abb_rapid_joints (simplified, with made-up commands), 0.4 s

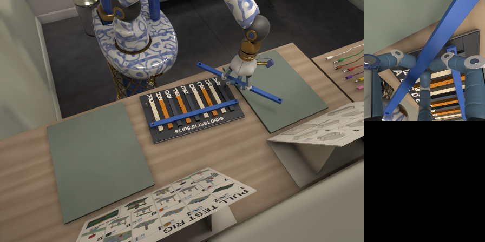R joints -42 33 -8 97 5 50 88, 453 287 74, 1 0 -100, 56 -83 0, 18, tips 0 -21 132, 12 9 130, -12 9 130. Torso joints 557. Base. Camera 862 -160 751, -44 23 -87, 42 91 3
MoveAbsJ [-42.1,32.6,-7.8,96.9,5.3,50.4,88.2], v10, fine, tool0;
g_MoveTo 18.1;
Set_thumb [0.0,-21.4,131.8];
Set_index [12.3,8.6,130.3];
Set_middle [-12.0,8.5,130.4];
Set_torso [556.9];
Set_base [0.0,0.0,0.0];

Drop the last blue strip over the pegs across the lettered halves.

MoveAbsJ [-28.5,21.1,-2.6,116.3,1.0,42.5,51.1], v300, fine, tool0;
g_MoveTo 2.6;
Set_thumb [0.0,-15.3,128.8];
Set_index [9.3,5.6,127.3];
Set_middle [-8.8,4.6,127.3];
Set_base [0.0,-0.1,0.0];
